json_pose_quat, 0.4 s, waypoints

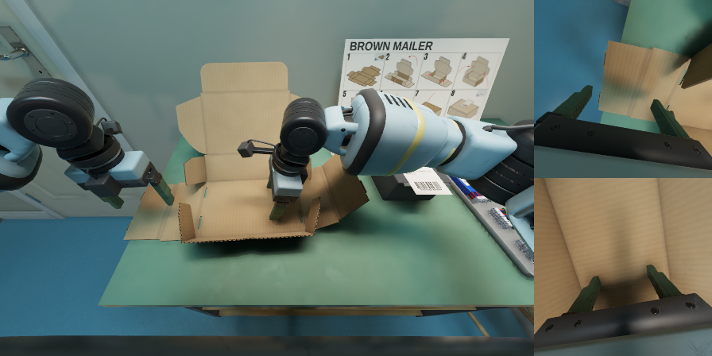R 473 -14 17, -1 21 -98, 100 7 0, 80. L 445 271 53, 0 -3 -100, 6 -100 3, 103. Base. Head 0 50. Camera 225 0 390, 65 0 -76, 0 -100 0
{"right": {"position": [0.473, -0.014, 0.017], "rotation": [0.076, -0.679, -0.726, -0.073], "gripper": 0.080}, "left": {"position": [0.445, 0.271, 0.053], "rotation": [0.013, 0.999, 0.030, -0.003], "gripper": 0.103}, "base": [0.000, 0.000, 0.000], "head": [0.001, 0.868]}

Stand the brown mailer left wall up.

{"right": {"position": [0.473, -0.014, 0.013], "rotation": [0.074, -0.680, -0.726, -0.073]}, "left": {"position": [0.445, 0.272, 0.016]}}
